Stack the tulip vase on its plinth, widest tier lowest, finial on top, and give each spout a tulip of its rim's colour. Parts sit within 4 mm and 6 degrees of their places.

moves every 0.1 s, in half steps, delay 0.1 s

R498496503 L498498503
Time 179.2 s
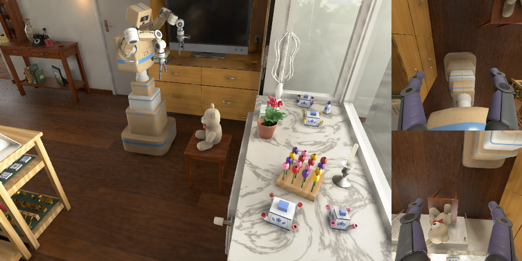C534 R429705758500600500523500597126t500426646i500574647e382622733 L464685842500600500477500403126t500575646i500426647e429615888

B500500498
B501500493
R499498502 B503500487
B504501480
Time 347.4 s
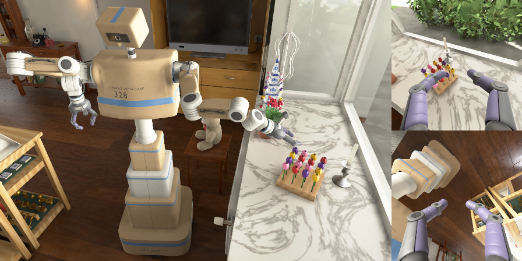C534 R365669514496599515418505442036t500473646i500526647e317592515 L600666474584552516519500402042t500529646i500471647e494632491

hold
hold
hold
hold
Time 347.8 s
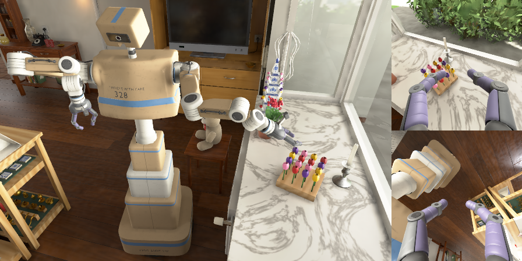C534 R366668514495599515419505442036t500473646i500526647e317592514 L601666475584552516519500402042t500529646i500471647e494632491

hold
L501518517
L504540534
L507562548
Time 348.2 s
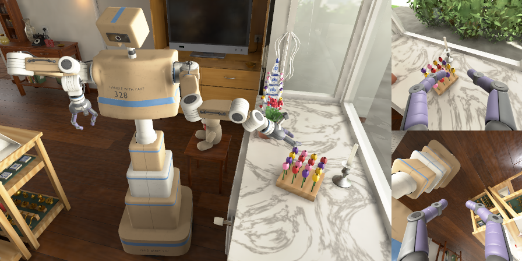C534 R366668514496599515419505442036t500473646i500526647e317592514 L601669477584552516519500402042t500529646i500471647e494633491

L509574556499502502500
L509580559
L510582562
L510586562501500503500
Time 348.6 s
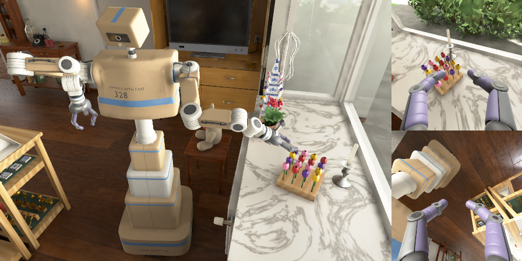C534 R366668514496599515419505442036t500473646i500526647e317592514 L604685488583553515518500402042t500529646i500471647e493646494

L510584562501502503500
L510586562
L511582560499502502500
L511584560
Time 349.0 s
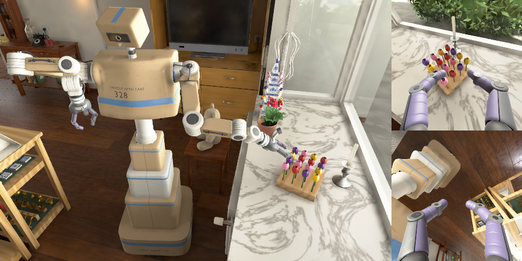C534 R366668514496599515419505442036t500473646i500526647e317592514 L606704500583554515518500402042t500529646i500471647e494659499

L510582557499500502500
L510574550499500502500
L509566542499502502500
L507550529
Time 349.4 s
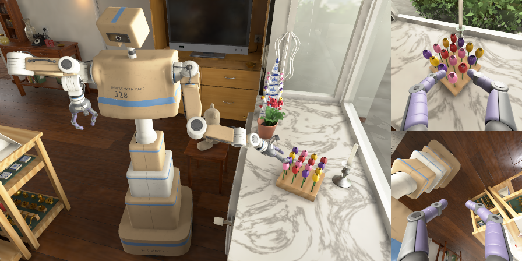C534 R366668514496599515419505442036t500473646i500526647e317592514 L609722511582556514517500402042t500529646i500471647e497670507

L506534520
L502516511
L498504503
L499498502
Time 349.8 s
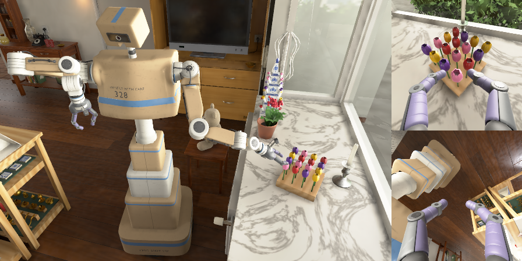C534 R366668514496599515419505442036t500473646i500526647e317592514 L610728514582556514517500401042t500529646i500471647e499674511

hold
hold
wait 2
L504516505
L508536505
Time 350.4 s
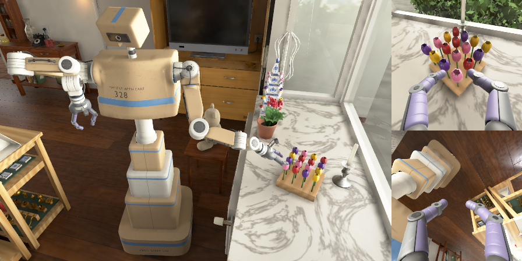C534 R366668514495599515419505442036t500473646i500526647e317592514 L610729514582556514517500401042t500529646i500471647e499674511

L513544506
L512538503
L509532504
L508524503
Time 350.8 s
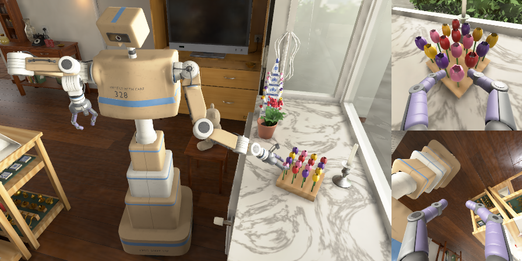C534 R366668514496599515419505442036t500473646i500526647e317592514 L613738515582556514517500401042t500529646i500471647e504677515

L502514504
hold
L499496502
hold
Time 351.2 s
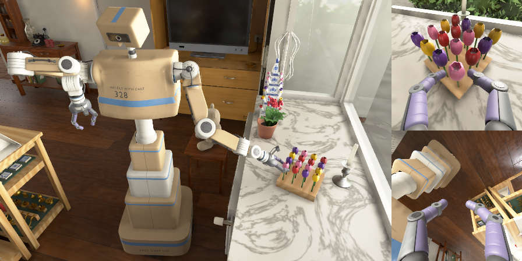C534 R366668514495599515419505442036t500473646i500526647e317592514 L614741515582556514517500401042t500529646i500471647e507678516

Lt500495500i500505500
hold
Li500505500
Lt500496500i500505500
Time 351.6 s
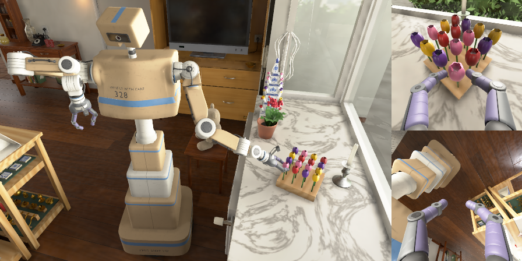C534 R366668514495599515419505442036t500473646i500526647e317592514 L614741515582556514517500401034t500525646i500475647e507678516

Lt500496500i500505500
Lt500496500i500505500
Lt500499500i500502499
Lt500496498i500508497
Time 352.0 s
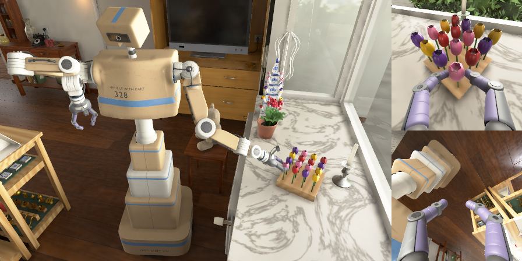C534 R366668514495599515419505442036t500473646i500526647e317592514 L614741515582556514517500401028t500522646i500478647e507678516

Lt500492497i500514495
Lt500489496i500516494
hold
hold
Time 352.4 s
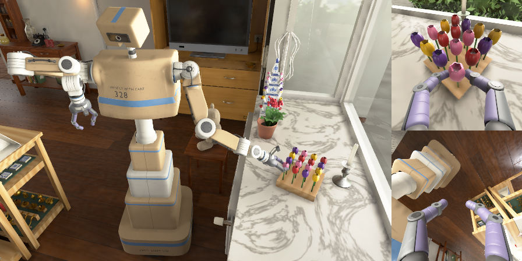C534 R366668514495599515419505442036t500473646i500526647e317592514 L614741515582556514517500401026t500522645i500479646e507678516

L498474503i500515495
L498452503
L496442502
L494446501
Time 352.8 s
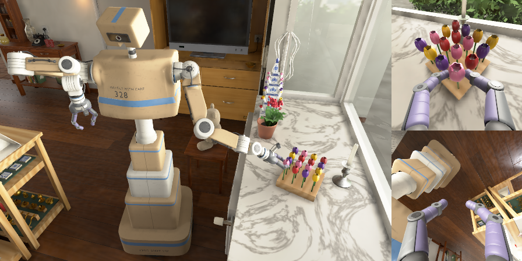C534 R366668514495599515419505442036t500473646i500526647e317592514 L614735515582556513516500401026t500522645i500479646e505677515

L483452508503496502500
L471460519508494503500
L459458540512490503500
L453452560516484505500e465480477
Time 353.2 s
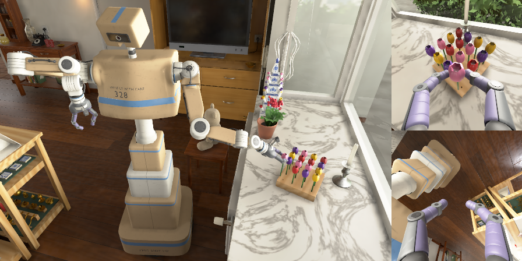C534 R366668514495599515419505442036t500473646i500526647e317592514 L610727518581557517519503402026t500522645i500479646e500674511

L456446578517480507500e474478478
L462446590520480506500e487482484
L471448598522478507500e499488490
L476450602523478505500e511492495
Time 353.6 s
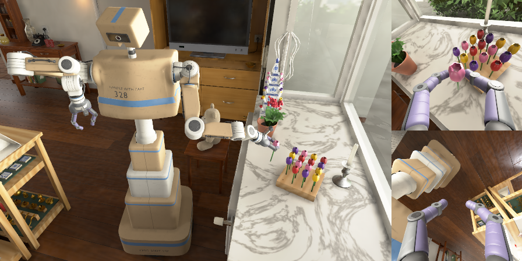C534 R366668514495599515419505442036t500473646i500526647e317592514 L601716535575557535531517406026t500522645i500479646e494671507

L482450603523478505500
L487452604524480504500
L490452606522480503500
L493454605522482500500
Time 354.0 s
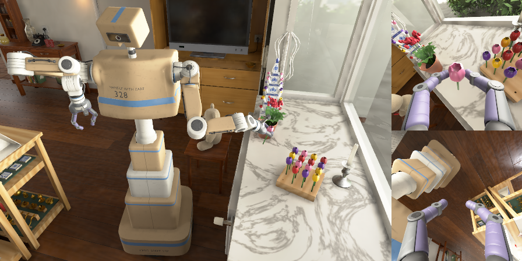C534 R366668514495599515419505442036t500473646i500526647e317592514 L598706556567552554543532416026t500522645i500479646e497670507

L496454605518484498500
L497454606517486497500
L499454607515490495500
L500456605514492493500
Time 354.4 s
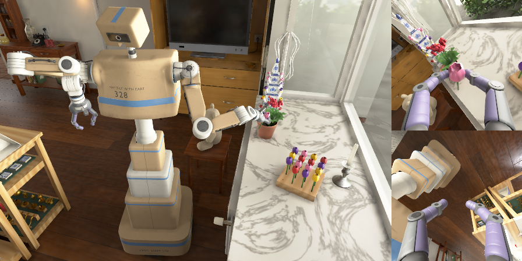C534 R366668514496599515419505442036t500473646i500526647e317592514 L597697578561543567552542425026t500522645i500479646e504674511

L501456608511492490500
L503456608508494488500
L505456606506498487500
L505458606504498486500
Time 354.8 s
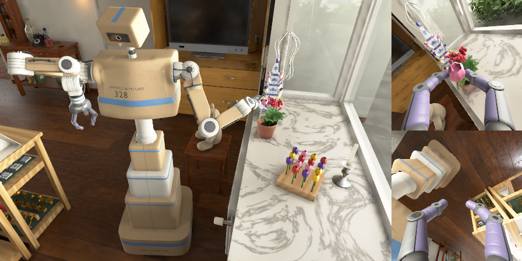C534 R366668514496599515419505442036t500473646i500526647e317592514 L598688601560534572558543431026t500522645i500479646e511679520

L505458606501500484500
L506458607500502481500
L506458607499504480500
L508460608494504480500
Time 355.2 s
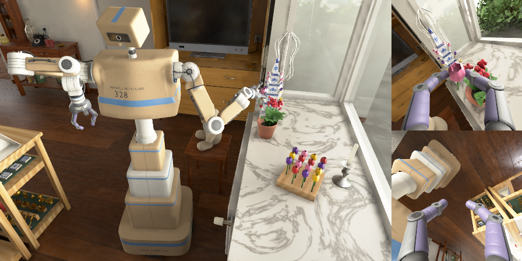C534 R366668514496599515419505442036t500473646i500526647e317592514 L600680623564526572563537431026t500522645i500479646e518685535

L509460606492506480500
L509462606492506480500
L511462608490508479500e511508608
L512462609488508478500e495506628
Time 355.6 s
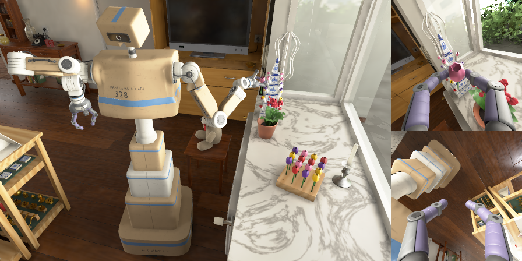C534 R366668514496599515419505442036t500473646i500526647e317592514 L602672646570520568564523427026t500522645i500479646e523689555

L513464604488508478500e480496635
L513464604490508479500e476484635
L514466603489508481500e475470632
L516470596488508482500e473458626
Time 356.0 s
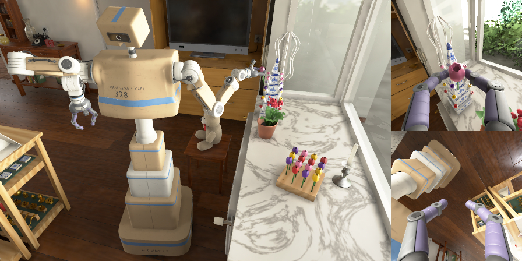C534 R366668514496599515419505442036t500473646i500526647e317592514 L606664667576514563563508422026t500522645i500479646e521688583

L512474587488506485500e472452611
L509480573490504489500e477452586
L509488556496504492500e484460564
L507494536496504495500e489470543
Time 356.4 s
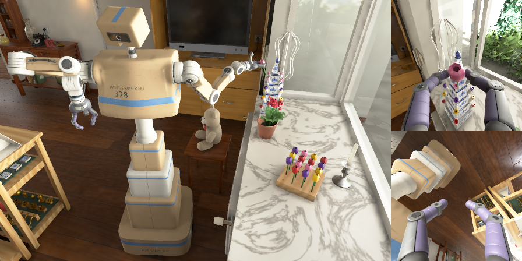C534 R366668515496599515419505442036t500473646i500526647e317592514 L609659684580511559560496420026t500522645i500479646e517678606

L503500521e488482526
L500498507e490490515
L499498502501500498500e490496508
Le490498508
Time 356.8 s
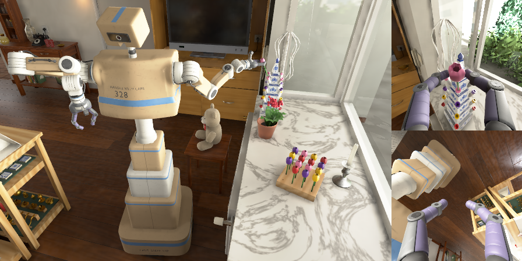C534 R366668515495599515419505442036t500473646i500526647e317592514 L610659688581511558559494419026t500522645i500479646e515673612

hold
Le493496507
hold
hold
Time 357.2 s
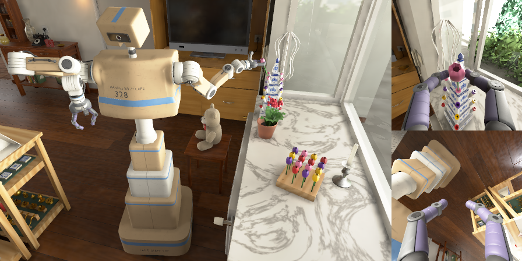C534 R366668515495599515419505442036t500473646i500526647e317592514 L610659688581510558559494419026t500522645i500479646e513673614

hold
hold
hold
L497498498
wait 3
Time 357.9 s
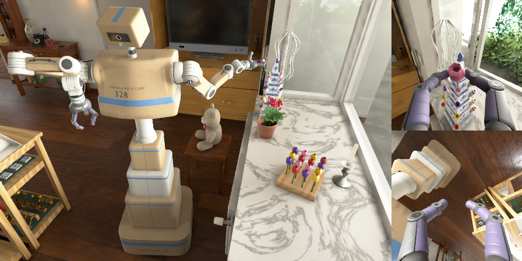C534 R366668515495599515419505442036t500473646i500526647e317592514 L610659688581510558559494419026t500522645i500479646e512673614

L504508505e497494508
L511518509e496488514
L512524510e496486514
L512524508e498486513
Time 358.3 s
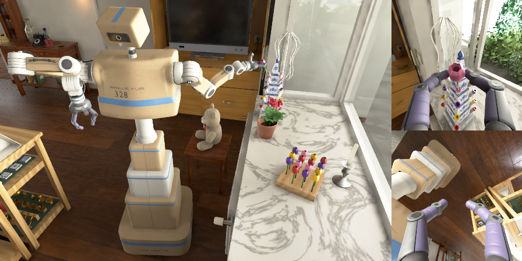C534 R366668515495599515419505442036t500473646i500526647e317592514 L612662689581510558559494419026t500522645i500479646e512672615

L510524507e500488512
L509524508499500502500e502488511
L509524508e508490505
L510520507e512492500
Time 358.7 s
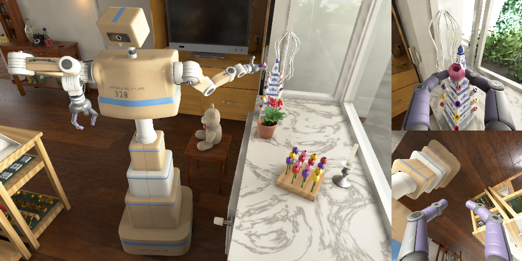C534 R366668515495599515419505442036t500473646i500526647e317592514 L614668690581511558559495419026t500522645i500479646e512669617

L505512503
hold
hold
hold
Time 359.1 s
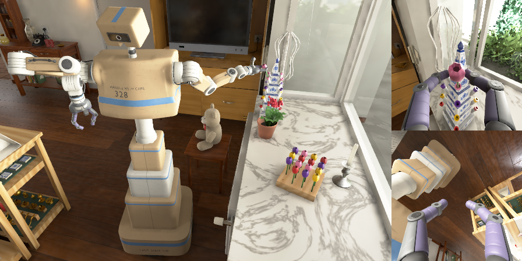C534 R366668515496599515419505442036t500473646i500526647e317592514 L616670691581511558559494419026t500521645i500479646e513668618

Lt500492498i500511497
Lt500497499i500504499
Lt500501500i500499500
Lt500503500i500497500
Lt500505500i500495500
Lt500507500i500493500
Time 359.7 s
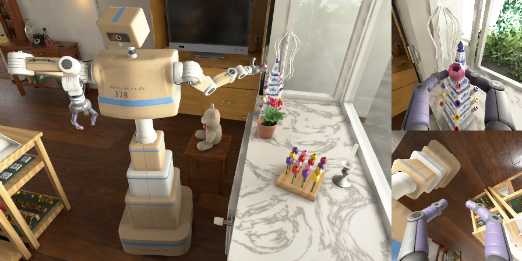C534 R366668515495599515419505442036t500473646i500526647e317592514 L615670691581511558559494419029t500523645i500477646e513668618

Lt500505500i500495500
hold
hold
hold
L482484491
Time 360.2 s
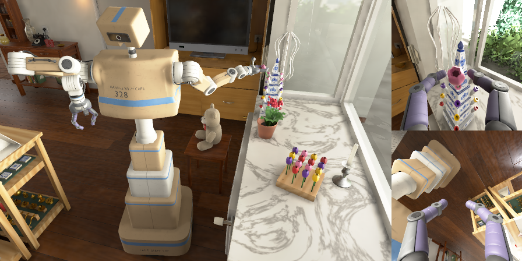C534 R366668515495599515419505442036t500473646i500526647e317592514 L616670691581511558559494419041t500529645i500471646e513668618

L468472479
L463470473
L468476472
L478488461500502500500
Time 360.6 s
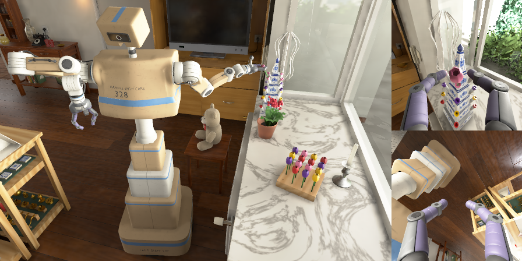C534 R366668515495599515419505442036t500473646i500526647e317592514 L611666687581511558559494419041t500529645i500471646e508672617

L484498444501502503500
L490512421499504504500
L493520405498506506500
L494526396498508506500
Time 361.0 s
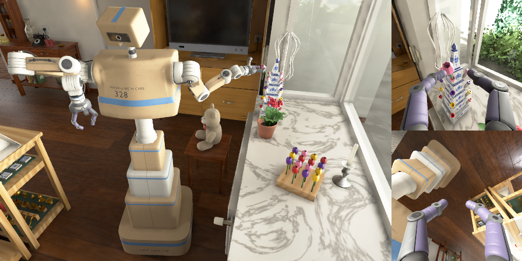C534 R366668515495599515419505442036t500473646i500526647e317592514 L607666676581513557558495418041t500529645i500471646e502678613

L498528394498508506500
L501532393497508508500e483532457
L502534391497508508500e484528458
L503534394497510508500e488528456
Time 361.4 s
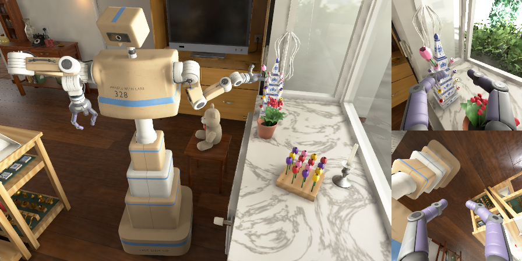C534 R366668514495599515419505442036t500473646i500526647e317592514 L607673653583518552554497416041t500529645i500471646e497686603

L503534394496510509500e493526452
L504534395496510509500
L505534398496510509500
L505536398496512509500
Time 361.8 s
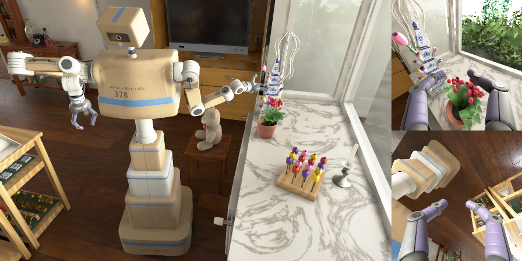C534 R366668514495599515419505442036t500473646i500526647e317592514 L607681630585524546548498412041t500529645i500471646e495691593

L505536398496512509500
L505536398497510512500
L506536396497510512500
L508538397495512511500e513510444
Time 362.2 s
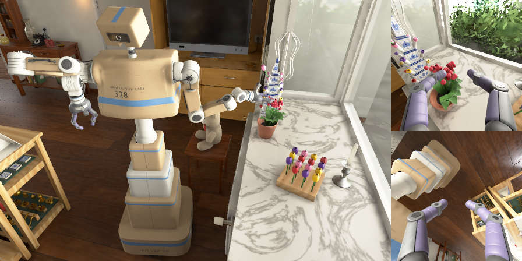C534 R366669514495599515419505442036t500473646i500526647e317592514 L609689608587532538541500409041t500529645i500471646e496695581

L508538397496512509500e512508446
L507538399498510511500e512504441
L506540396498510511500e513502437
L508538400496510509500e512500441
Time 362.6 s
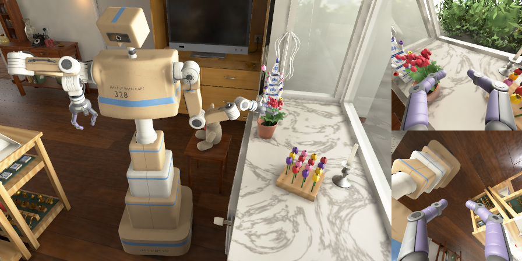C534 R366668514496599515419505442036t500473646i500526647e317592514 L610698585587540531533500406041t500529645i500471646e499697569

L508540400495510511500e512498441
L507538402496510509500e513494444
L507542399496510509500e512492446
L508542400496510509500
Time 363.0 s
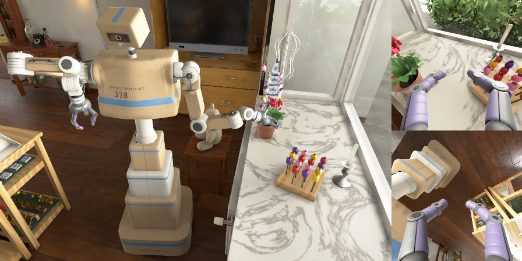C534 R366668514495599515419505442036t500473646i500526647e317592514 L612707563585546524526500404041t500529645i500471646e501697557

L510542401497508508500
L509546403497508508500
L509546406497508508500
L509542420497506505500
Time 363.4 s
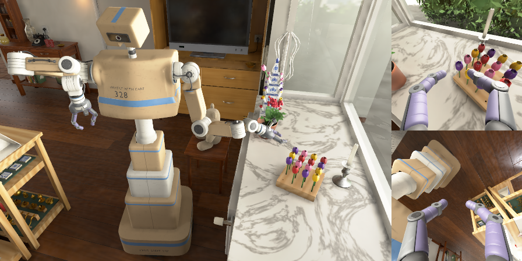C534 R366668514496599515419505442036t500473646i500526647e317592514 L615717541584552518521500402041t500529645i500471646e504694545

L510540434498504503500
L509534458498504503500
L505526474
L502512489
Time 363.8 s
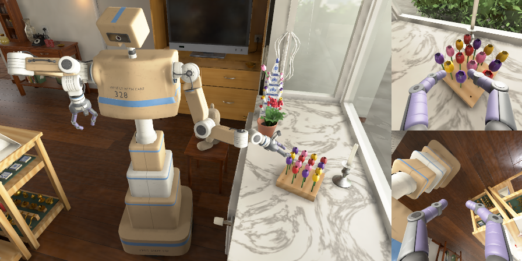C534 R366668514496599515419505442036t500473646i500526647e317592514 L617727527582555515517500402041t500529645i500471646e508691538

L499502497
L499498502
hold
hold
hold
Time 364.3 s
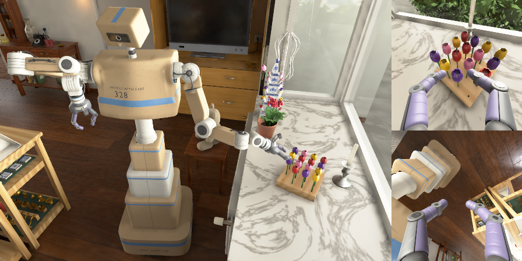C534 R366668514495599515419505442036t500473646i500526647e317592514 L618729525582555514517499401041t500529645i500471646e508690537

hold
hold
hold
L498496503
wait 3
L505516503499502502500
L514536504501502503500
L516542505
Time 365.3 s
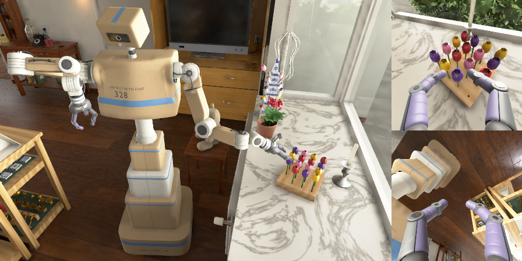C534 R366668514496599515419505442036t500473646i500526647e317592514 L618730525582555513516499401041t500529645i500471646e509690537

L512536503
L509532504
L508524503
L503512502
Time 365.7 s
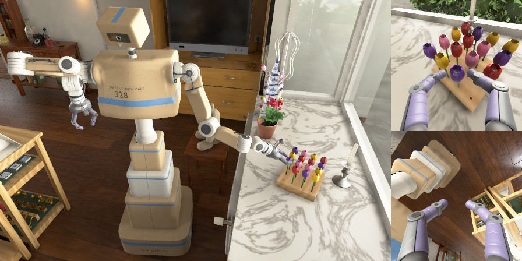C534 R366668514496599515419505442036t500473646i500526647e317592514 L621739526582556513516500401041t500529645i500471646e513689538

L501502503
hold
hold
Lt500496500i500505500
hold
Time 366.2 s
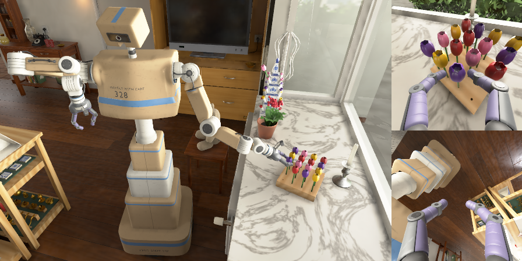C534 R366668514495599515419505442036t500473646i500526647e317592514 L622741526582556513516500401041t500529645i500471646e514689538

hold
Lt500496500i500505500
Li500504500
Lt500496500i500504500
